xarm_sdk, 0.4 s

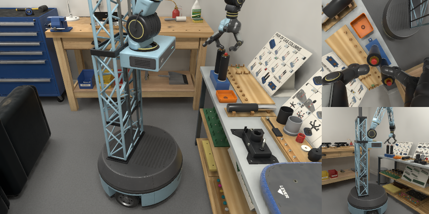R 477 220 1001, 0 1 -100, -96 28 0, 28, tips 0 -27 158, 30 125 157, 0 24 160, -30 123 159. Base. Camera 493 -1124 1450, -24 80 -55, 96 29 1
arm.set_servo_cartesian([477.4, 220.3, 1000.5, 180.0, 0.6, -106.5])
arm.set_gripper_position(155)
arm.move_thumb(0.0, -26.7, 157.7)
arm.move_index(30.3, 124.7, 156.8)
arm.move_middle(0.0, 24.4, 159.9)
arm.move_ring(-30.3, 122.6, 158.9)
base.move(0.0, 0.0, 0.0)

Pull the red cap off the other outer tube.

arm.set_servo_cartesian([479.4, 214.3, 996.4, 180.0, 0.0, -106.5])
arm.set_gripper_position(154)
arm.move_thumb(0.0, -27.2, 157.7)
arm.move_index(30.3, 124.8, 156.7)
arm.move_middle(0.0, 24.5, 159.8)
arm.move_ring(-30.3, 125.1, 156.5)
